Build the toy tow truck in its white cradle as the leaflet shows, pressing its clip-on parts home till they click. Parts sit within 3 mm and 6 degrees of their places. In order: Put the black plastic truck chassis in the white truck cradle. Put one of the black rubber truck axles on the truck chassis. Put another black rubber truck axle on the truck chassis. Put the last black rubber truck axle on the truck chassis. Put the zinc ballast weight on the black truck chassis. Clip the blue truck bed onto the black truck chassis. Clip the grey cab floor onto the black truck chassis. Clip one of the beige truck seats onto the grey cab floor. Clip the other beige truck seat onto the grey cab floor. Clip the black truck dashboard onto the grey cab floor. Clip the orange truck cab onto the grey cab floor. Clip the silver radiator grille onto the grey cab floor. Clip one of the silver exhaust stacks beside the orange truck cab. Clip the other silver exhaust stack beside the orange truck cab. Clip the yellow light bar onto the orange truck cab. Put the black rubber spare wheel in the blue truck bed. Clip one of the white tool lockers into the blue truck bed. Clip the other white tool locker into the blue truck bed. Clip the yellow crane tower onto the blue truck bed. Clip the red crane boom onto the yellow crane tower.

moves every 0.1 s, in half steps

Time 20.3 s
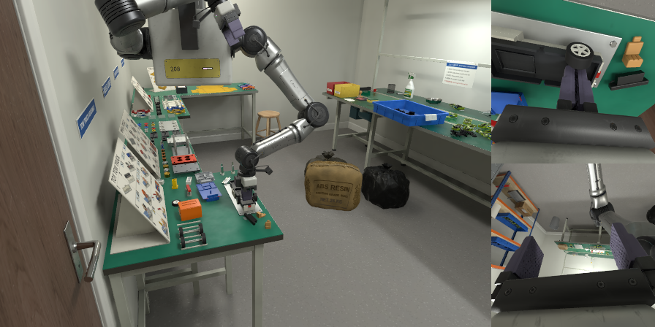C523 R492510535543589486480525595094e416490486 L499660529499600502529502404002e567583563

L500518500
L500512500
L500508500
L500504500
hold
hold
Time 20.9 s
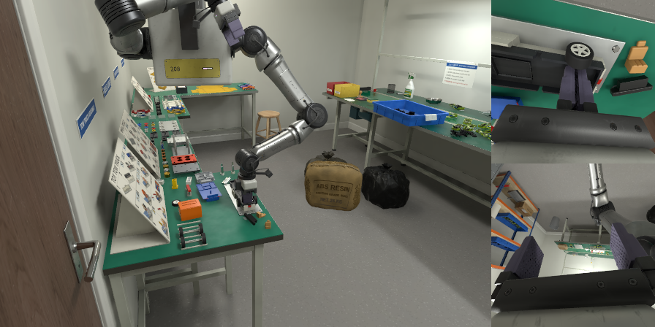C523 R492510535543589486480525595094e416490486 L499662529499600502529502404002e565584563

L500500500500500500511
hold
hold
hold
hold
hold
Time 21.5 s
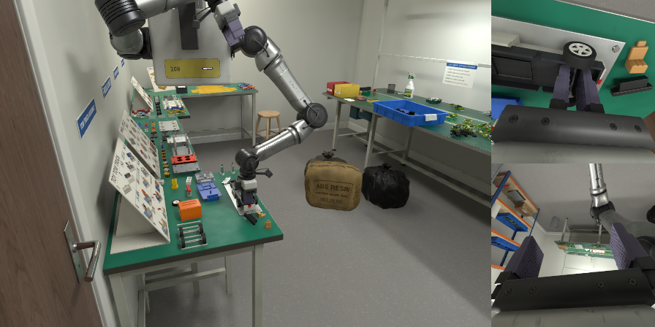C523 R492510535543589486480525595094e416490486 L499662529499600502529502404013e565584563

hold
L500492500
L499482498
L492466491
L479454480500500500506
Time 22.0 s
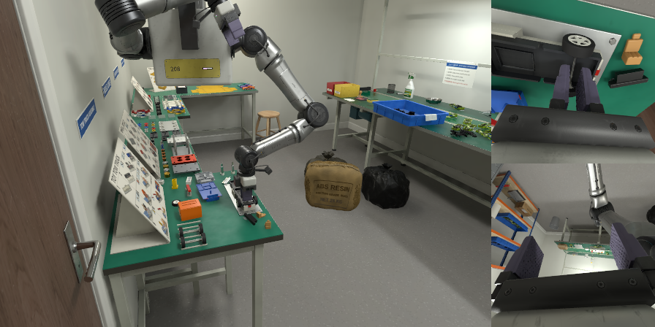C523 R492510535543589486480525595094e416490486 L498657527499600502529502404013e566583563

L453454456
L431466434
L417478424
L415486420
L416494422497498499500
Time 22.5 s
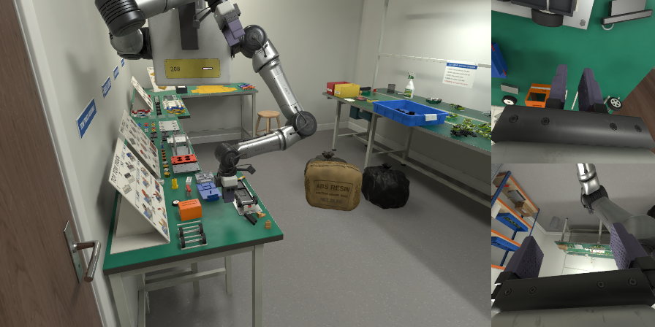C523 R492510535543589486480525595094e416490486 L479650510499600502529502404019e552590549

L415498420
L415502420
L415504420
L419510423
L423514429497500499500
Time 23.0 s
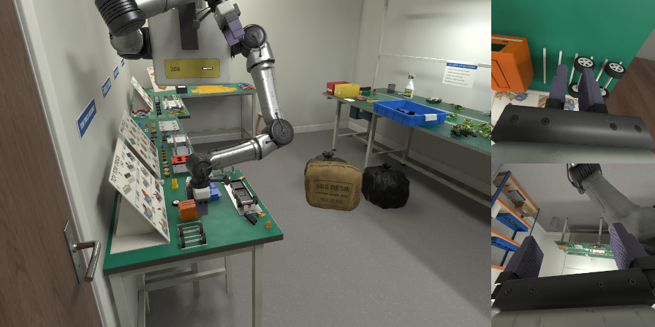C523 R492510535543589486480525595094e416490486 L457652489500600501530501404019e528593534

L440518445
L460518463
L483514482
L496504493
hold
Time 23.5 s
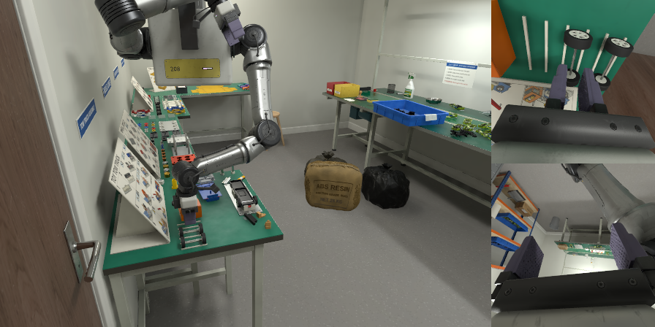C523 R492510535543589486480525595094e416490486 L449655483500600500529500404019e515592528

hold
L501516502
L501530502
L501542502
L500542500
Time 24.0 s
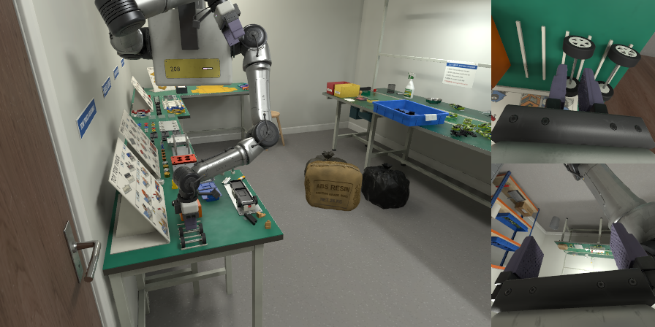C523 R492510535543589486480525595094e416490486 L450661483500600500530500404019e514593529

L500532500
L500518500
hold
L500502500
hold
L500500500500500500497
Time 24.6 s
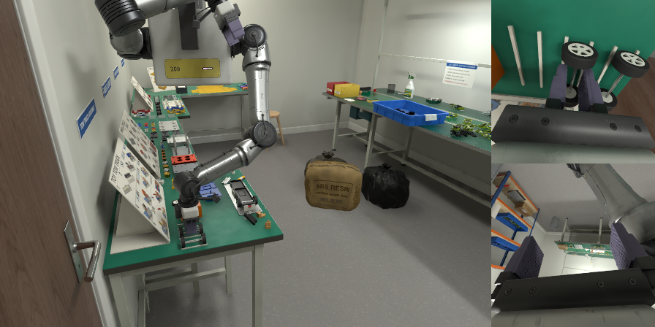C523 R492510535543589486480525595094e416490486 L449665483500600500529500404019e512593529

hold
hold
L500500500500500500497
hold
L500500500500500500497
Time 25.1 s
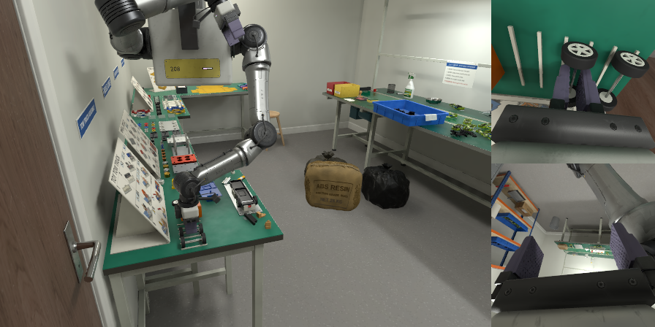C523 R492510535543589486480525595094e416490486 L449665483500600500529500404010e512593529

hold
L500500500500500500497
hold
L500500500500500500497
hold
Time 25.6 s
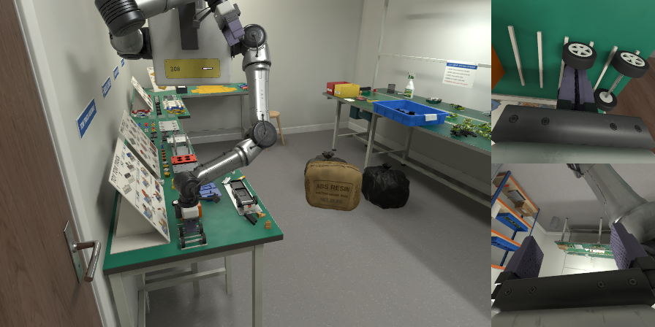C523 R492510535543589486480525595094e416490486 L449665483500600500529500404002e512593529

hold
L500498500
L500492500
L501478502500500500507
L502462503
L509448518e537494499
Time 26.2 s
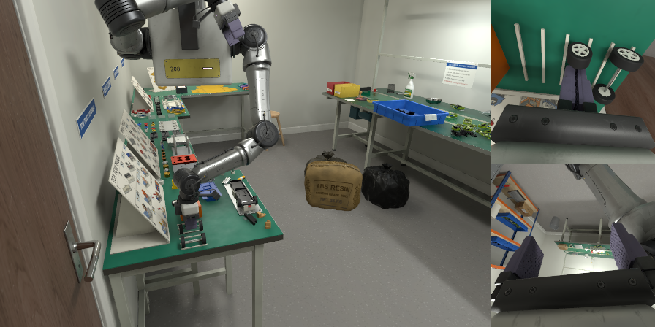C523 R492510535543589486480525595094e416490486 L450660483500600500529500404001e514593529

L521438543
L534440568
L539452586500500500507
L540466595
L542474598
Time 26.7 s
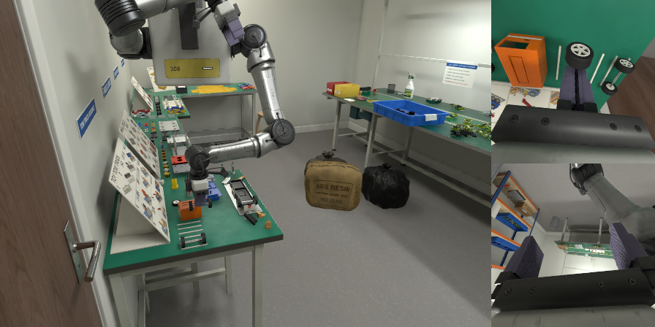C523 R492510535544589486480525595094e416490486 L458647501499600499530499404002e531594537

L545480599502502499500
L546486601
L546490601
L546494601
L545498599
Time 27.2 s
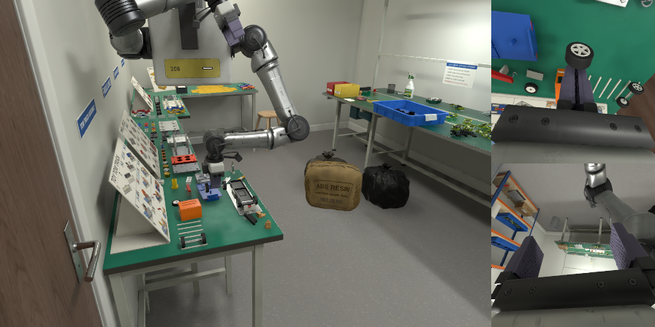C523 R492510535544589486480525595094e416490486 L470643526500600499529500404002e547593553

L545502599
L545506599
L544510597
L546516596
L543524596
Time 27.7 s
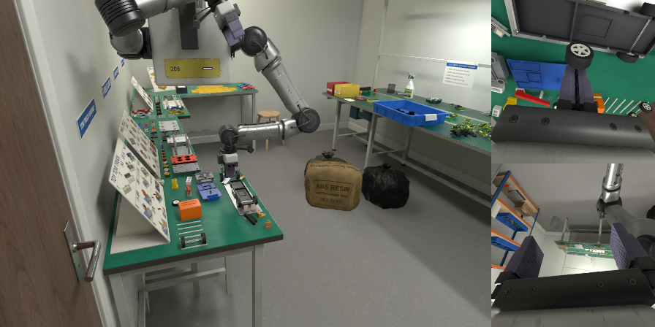C523 R492510535544589486480525595094e416490486 L482645552500600500529500404002e561588570

L536532581
L524538556
L513536530e507494512
L506526510
L503514501
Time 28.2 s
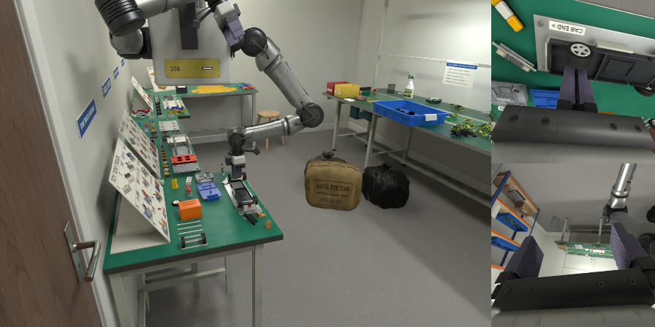C523 R492510535543589486480525595094e416490486 L488653565500600500529500404002e566585578

hold
hold
hold
L499508498503500501500
L499518498
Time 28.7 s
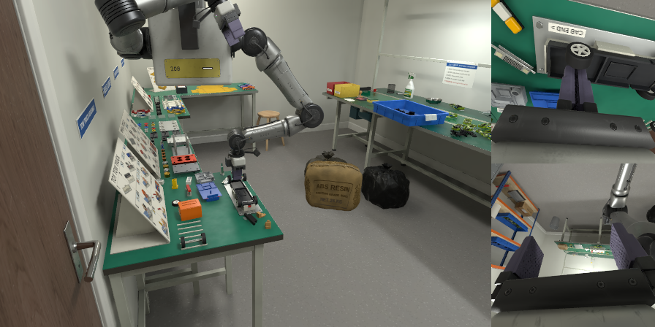C523 R492510535543589486480525595094e416490486 L488655565500600501529501404002e566585578

L499528498503500501500
L500532500
L500528500
L500518500
L500512500
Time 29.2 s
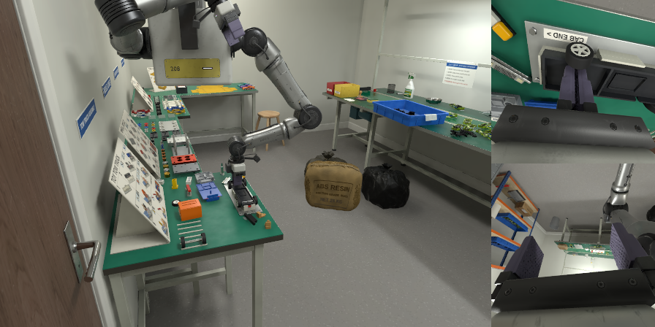C523 R492510535543589486480525595094e416490486 L488661565499600502529502404002e564587577

L500508500
L500504500
hold
hold
hold
L499500498500500500510
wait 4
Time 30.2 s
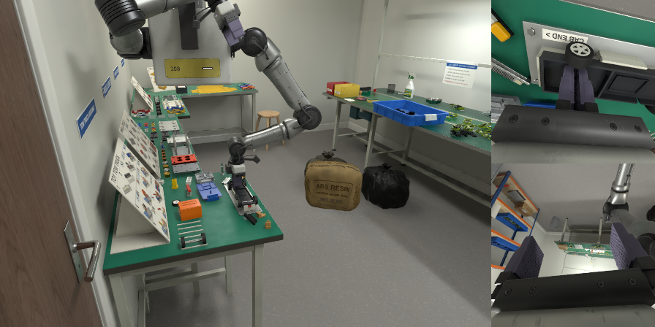C523 R492510535543589486480525595094e416490486 L488662565499600502529502404004e563587577

hold
L500498500
L500492500
L499484498
L496468489
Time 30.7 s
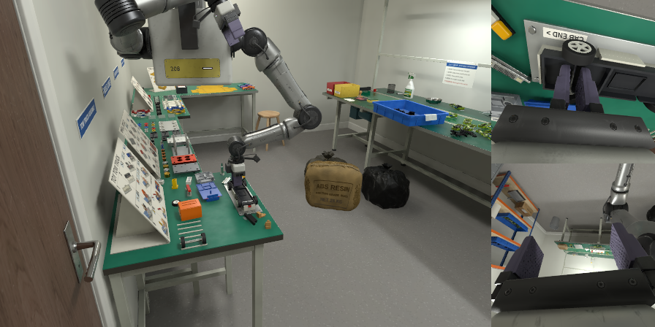C523 R492510535543589486480525595094e416490486 L488660565499600502529502404012e564587577

L491458473500500500507
L481460441
L469468413
L463478394
L462486392
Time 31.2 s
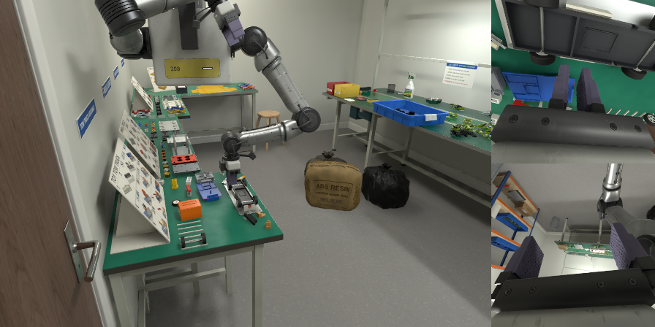C523 R492510535543589486480525595094e416490486 L482651548499600502529502404019e559589567

L463490394
L463494394e455512429
L463496391497500499500e453508425
L463496391
L462498392
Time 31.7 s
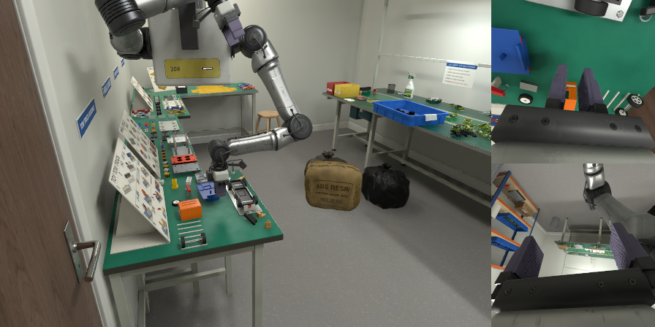C523 R492510535543589486480525595094e416490486 L472650520500600501529501404019e547592549

L463500394
L463502394
L464504393
L463506391
L463506394498498501500
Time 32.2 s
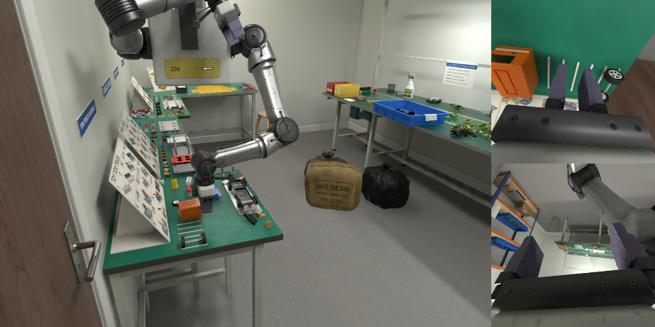C523 R492510535543589486480525595094e416490486 L462651492500600501529501404019e531591532

L465508398
L467512406
L474514425
L483516447
L492512475
